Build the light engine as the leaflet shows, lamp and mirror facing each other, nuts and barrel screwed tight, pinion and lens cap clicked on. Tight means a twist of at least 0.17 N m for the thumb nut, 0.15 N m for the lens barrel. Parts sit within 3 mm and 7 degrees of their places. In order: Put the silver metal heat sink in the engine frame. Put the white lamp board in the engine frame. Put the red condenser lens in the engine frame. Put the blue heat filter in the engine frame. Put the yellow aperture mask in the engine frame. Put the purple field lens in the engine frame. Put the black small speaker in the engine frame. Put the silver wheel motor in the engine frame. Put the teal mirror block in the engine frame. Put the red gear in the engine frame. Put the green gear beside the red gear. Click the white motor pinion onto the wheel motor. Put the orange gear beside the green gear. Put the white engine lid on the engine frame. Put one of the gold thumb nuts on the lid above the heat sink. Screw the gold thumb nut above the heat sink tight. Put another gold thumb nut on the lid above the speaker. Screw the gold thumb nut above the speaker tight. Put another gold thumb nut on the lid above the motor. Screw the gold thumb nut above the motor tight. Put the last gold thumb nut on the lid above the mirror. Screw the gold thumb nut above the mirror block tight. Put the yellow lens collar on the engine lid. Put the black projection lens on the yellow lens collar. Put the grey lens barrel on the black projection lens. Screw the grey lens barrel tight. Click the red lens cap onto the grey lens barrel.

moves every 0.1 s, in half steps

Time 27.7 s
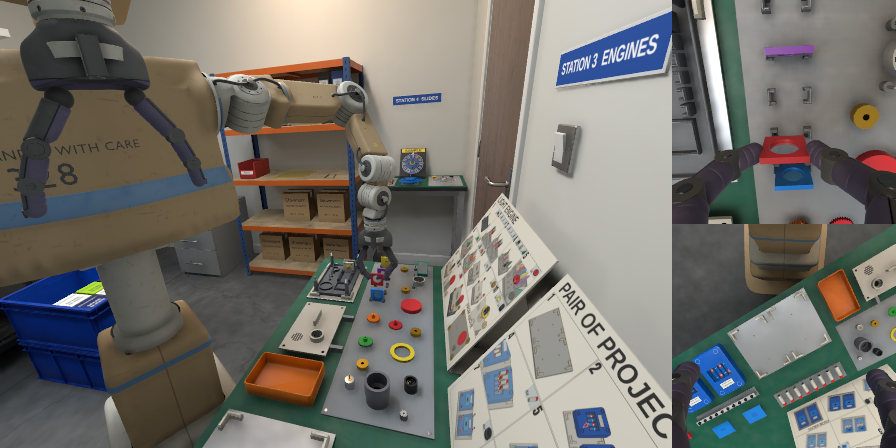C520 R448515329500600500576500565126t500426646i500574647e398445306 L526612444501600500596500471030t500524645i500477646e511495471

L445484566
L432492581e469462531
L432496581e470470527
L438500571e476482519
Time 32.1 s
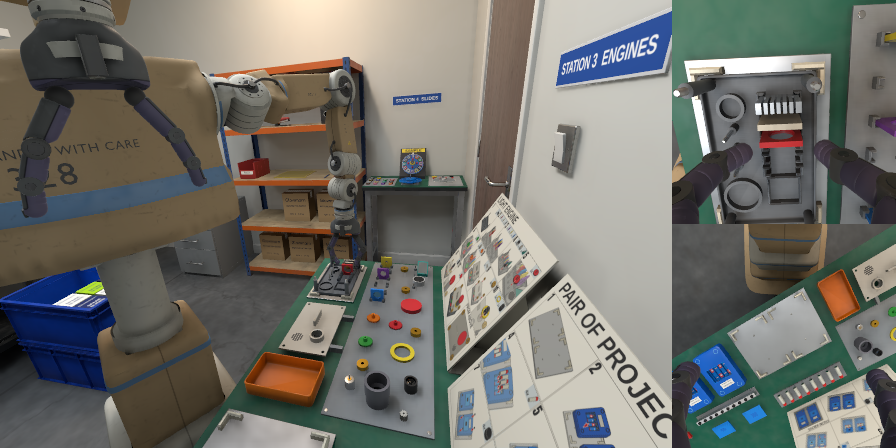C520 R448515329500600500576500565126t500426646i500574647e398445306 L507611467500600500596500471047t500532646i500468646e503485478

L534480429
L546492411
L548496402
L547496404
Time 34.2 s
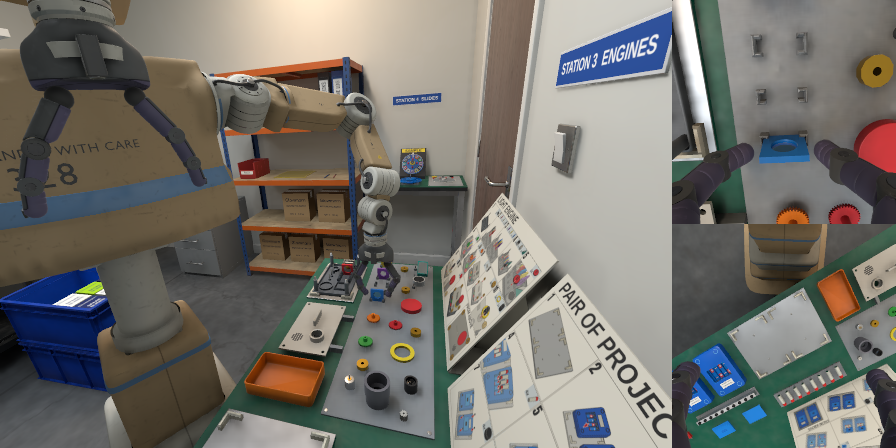C520 R448515329500600500576500565126t500426646i500574647e398445306 L525618432500600500596500471046t500532646i500469646e516503464

Lt500496500i500505500
Lt500496500
Lt500496500i500505500
Lt500496500i500505500
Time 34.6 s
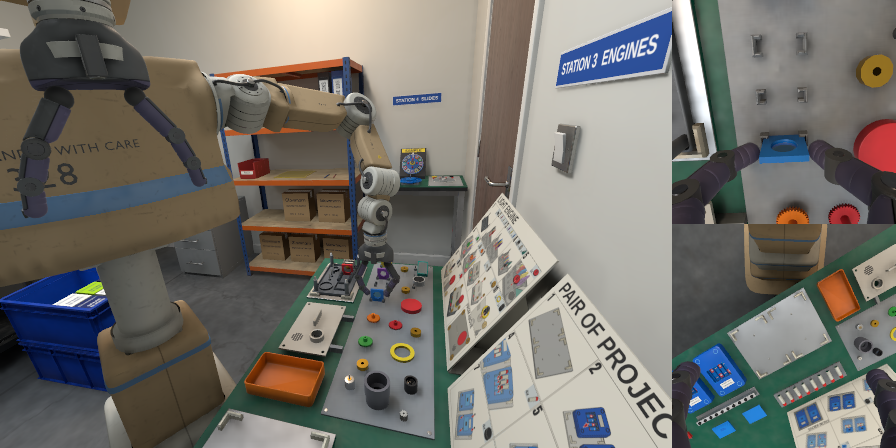C520 R448515329500600500576500565126t500426646i500574647e398445306 L525618432500600500596500471036t500527646i500474646e516503464

Lt500496500i500505500
Lt500496500i500505500
Li500505499
Lt500493498i500511497
Lt500489496i500518494
Lt500489496
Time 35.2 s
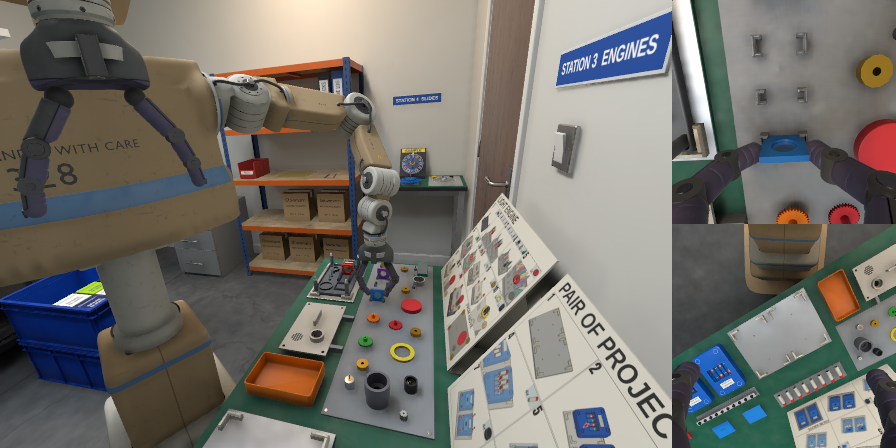C520 R448515329500600500576500565126t500426646i500574647e398445306 L525618432500600500596500471031t500524646i500477647e516503464

L497490500t500487496i500519493
L497480500
L492468506i500519494
L487460518
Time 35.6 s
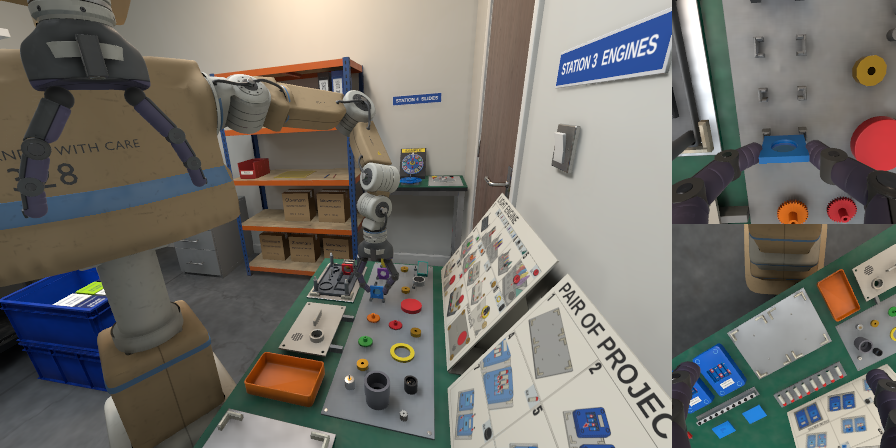C520 R448516329500600500576500565126t500426646i500574647e398445306 L525615432500600500596500471030t500524646i500477646e515501465

L474464541
L457474566
L444486586
L437494596e465458539
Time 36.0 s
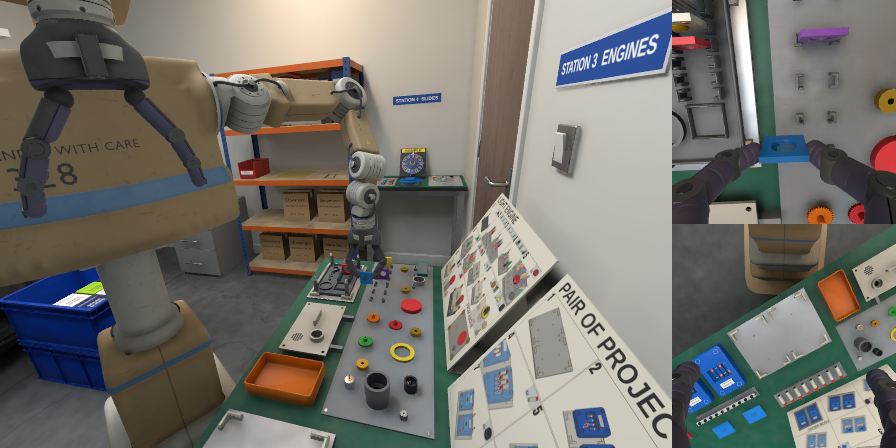C520 R448515329500600500576500565126t500426646i500574647e398445306 L517610445500600500596500471030t500524646i500477646e510492473

L440498593
L446500583
L459506565
L473514545
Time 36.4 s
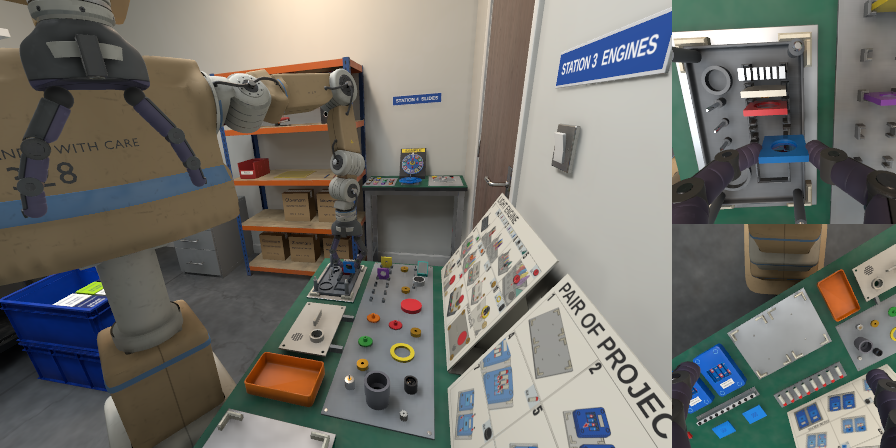C520 R448515329500600500576500565126t500426646i500574647e398444306 L507611462500600500596500471030t500524646i500477646e505486477

L484512523
L491504508
hold
L497498500
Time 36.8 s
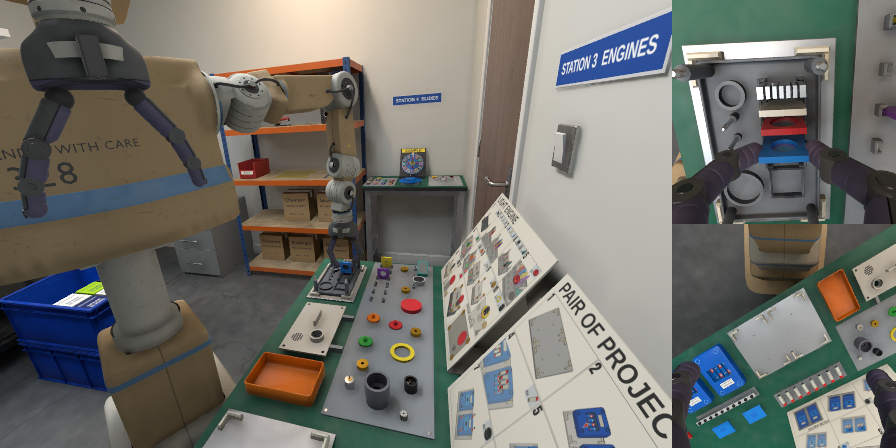C520 R448516329500600500576500565126t500426646i500574647e398444306 L505613465500600500596500471030t500524646i500477646e505487477

hold
hold
L498502499
L498506499
L497508500
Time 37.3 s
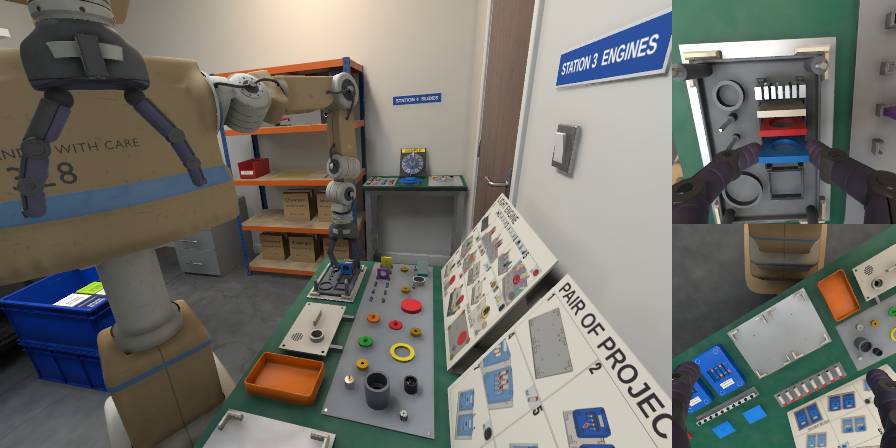C520 R448515329500600500576500565126t500426646i500574647e398444306 L505614465500600500596500471030t500524646i500477646e506488476

L497508500
L497508500
L497508500
L497508500
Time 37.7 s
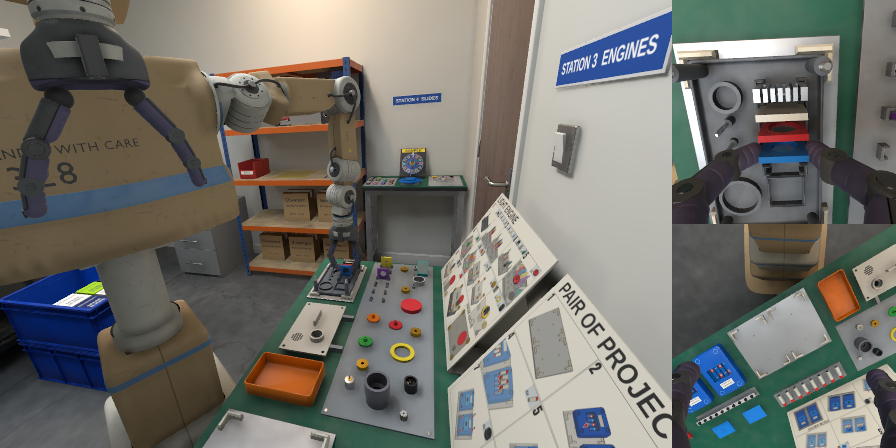C520 R448515329500600500576500565126t500426646i500574647e398444306 L505616465500600500596500471030t500524646i500477646e507490475

hold
L497500500
L497498500
hold
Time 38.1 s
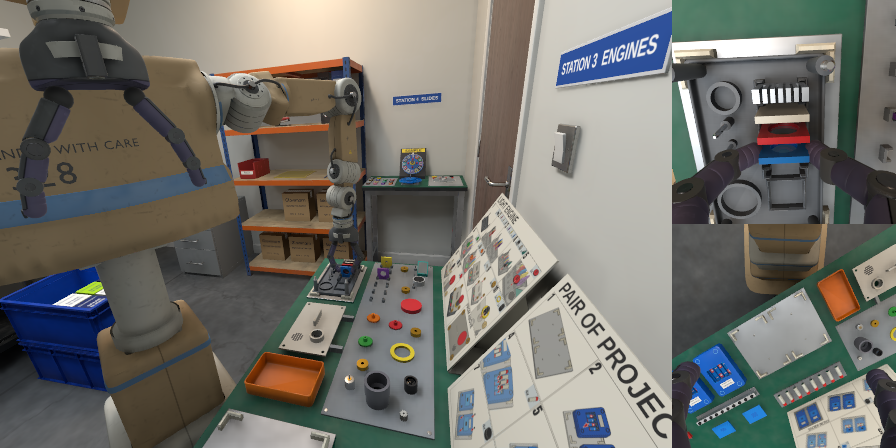C520 R448516329500600500576500565126t500426646i500574647e398444306 L505617465500600500596500471030t500524646i500477646e507491475

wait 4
Lt500493498i500512497
Lt500499500i500502500
Lt500502500i500498500
Lt500503500i500496500
Lt500506500i500493500
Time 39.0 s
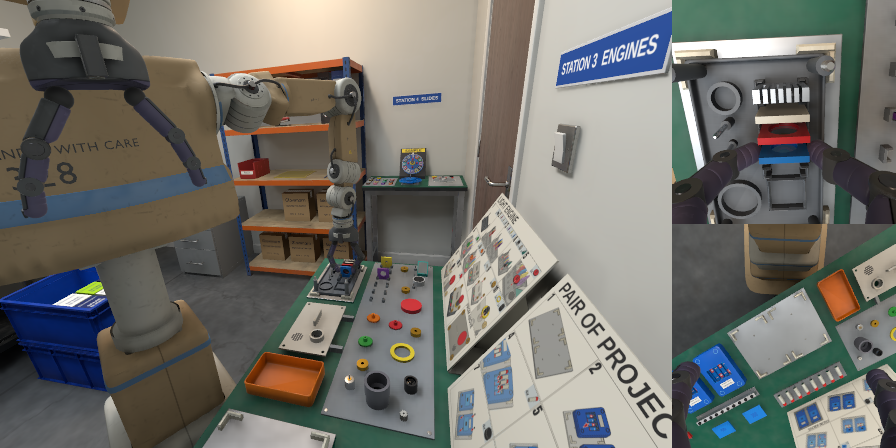C520 R448516329500600500576500565126t500426646i500574647e398444306 L505617465500600500596500471035t500526646i500474647e507491475

Lt500506500
Lt500504500
L498496499t500501500
hold
hold
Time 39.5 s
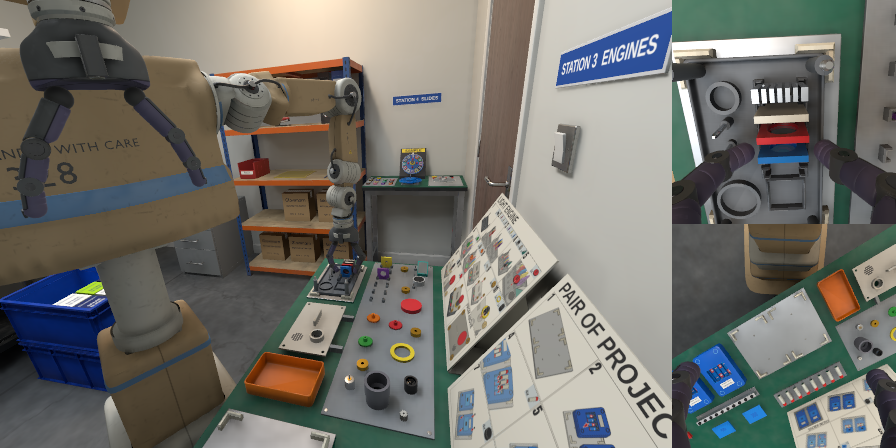C520 R448515329500600500576500565126t500426646i500574647e398444306 L505617465500600500596500471046t500532646i500469647e507491475

L499488502
L500468503
L515450507
L546442520
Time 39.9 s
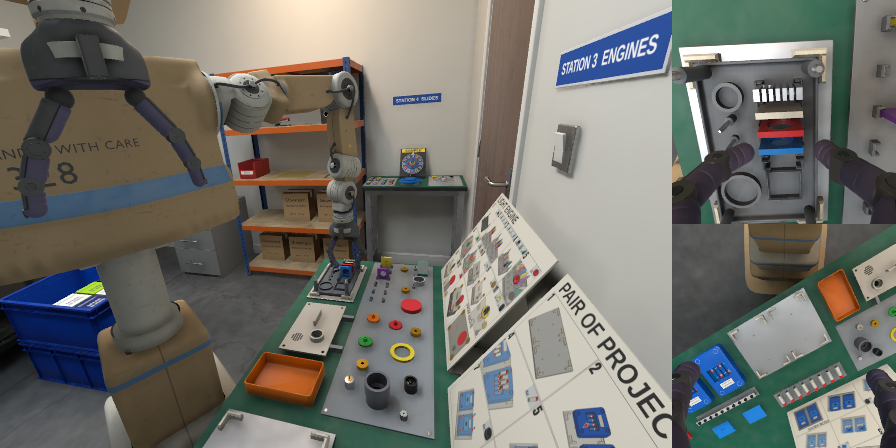C520 R448515329500600500576500565126t500426646i500574647e398444306 L507612465500600500596500471046t500531646i500469647e505486477

L575452535
L600472545
L606492548
L602504547
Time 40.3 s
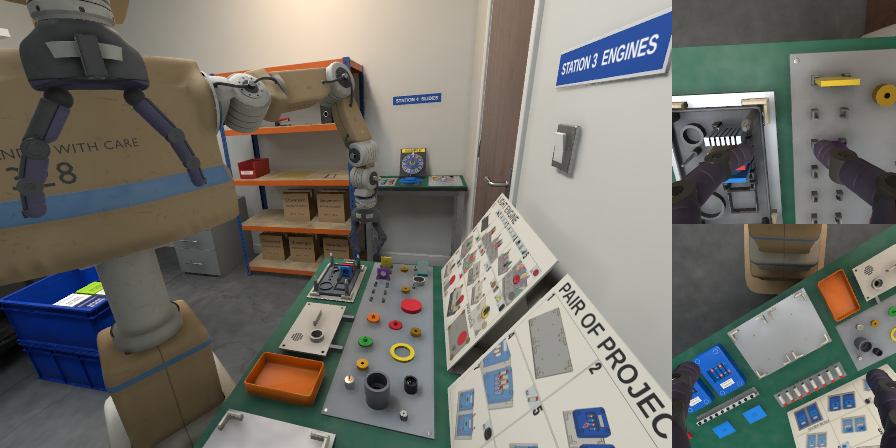C520 R448516329500600500576500565126t500426646i500574647e399444306 L526606474500600500596500471046t500531646i500469647e504483477

L583514538
L558526525
L527528512
L509516505
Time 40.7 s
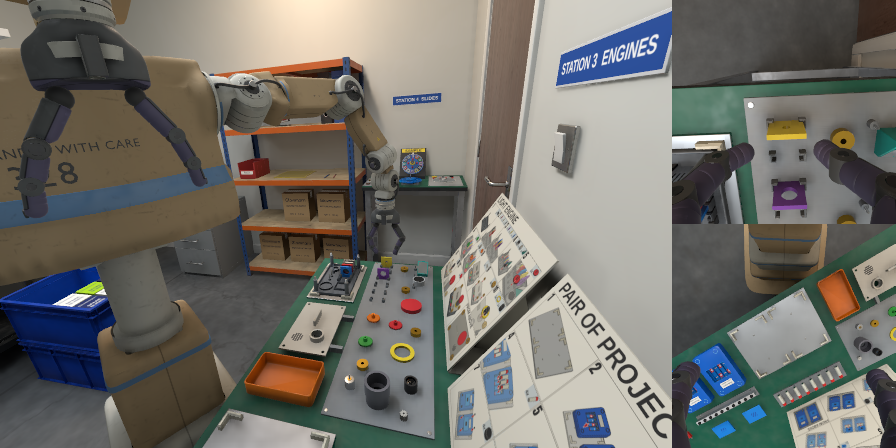C520 R448516329500600500576500565126t500426646i500574647e398444306 L539611480499600499596500471046t500531646i500469647e509492473

hold
hold
L497498500501500498500
L497498500
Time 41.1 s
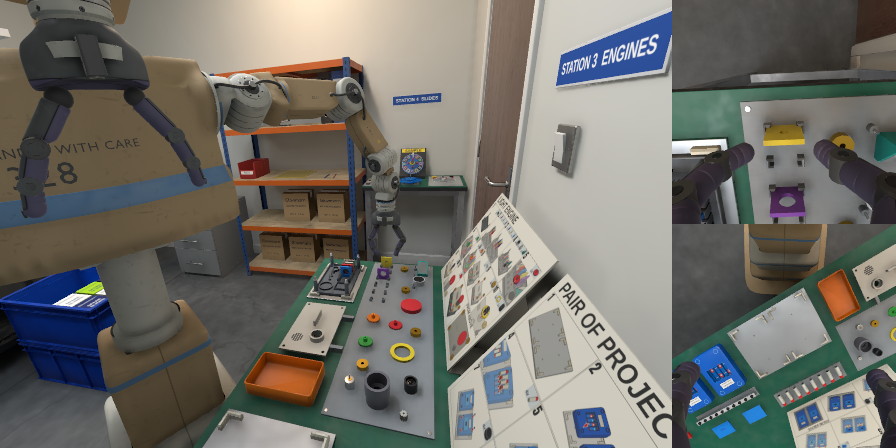C520 R448515329500600500576500565126t500426646i500574647e398444306 L540612480500600500596500471046t500531646i500469647e509493473

hold
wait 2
L496496502
hold
hold
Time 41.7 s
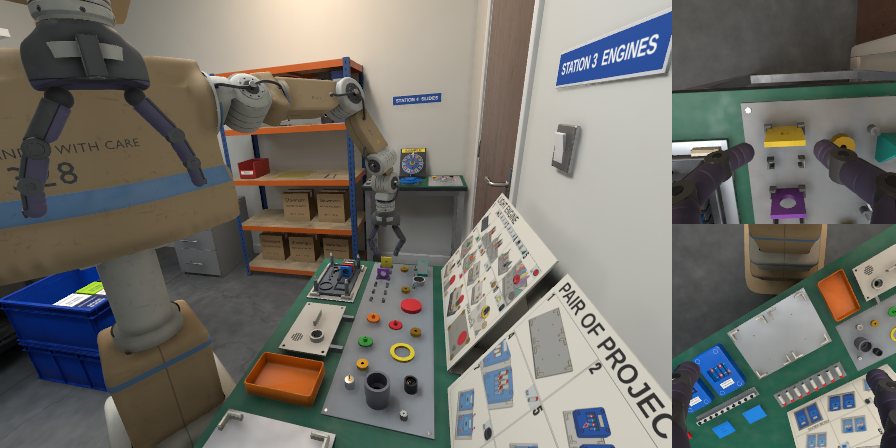C520 R448515329500600500576500565126t500426646i500574647e398444306 L539612480500600500596500471046t500531646i500469647e509492473

hold
L498510499
L498522499
L497528500
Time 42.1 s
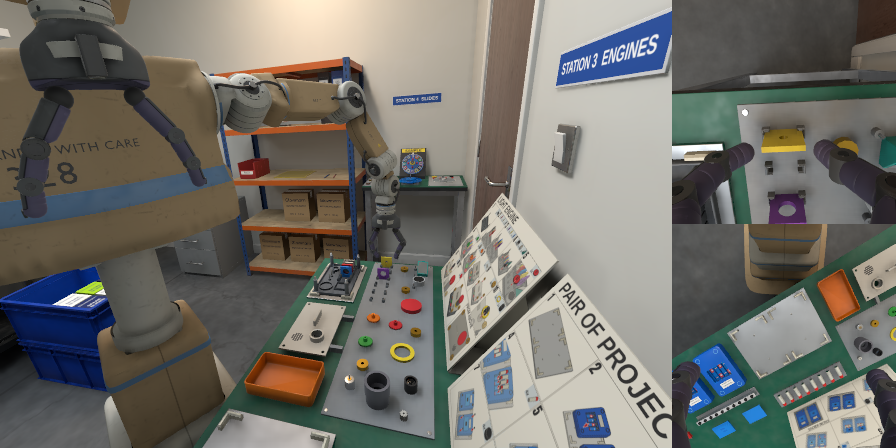C520 R448515329500600500576500565126t500426646i500574647e398444306 L540615480500600500596500471046t500531646i500469647e510495472

L496526499
L496516499
hold
hold
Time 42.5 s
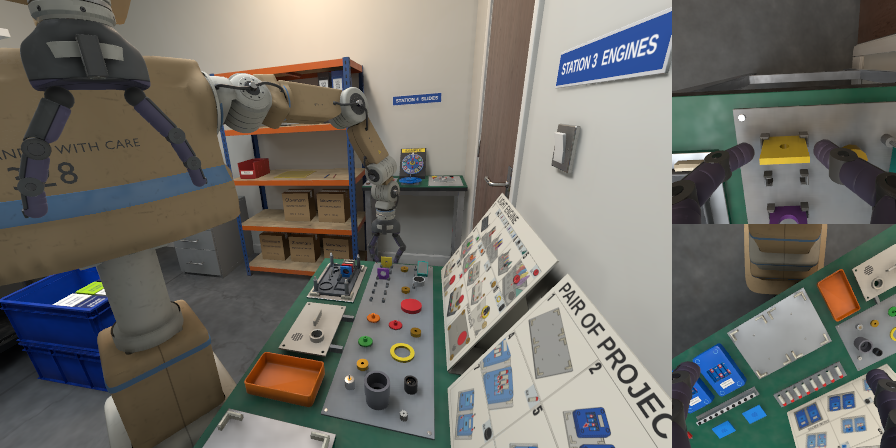C520 R448515329500600500576500565126t500426646i500574647e398444306 L539618480500600500596500471046t500531646i500469647e511498470

hold
Lt500495500i500505500
hold
Lt500495500i500505500
Lt500495500i500505500
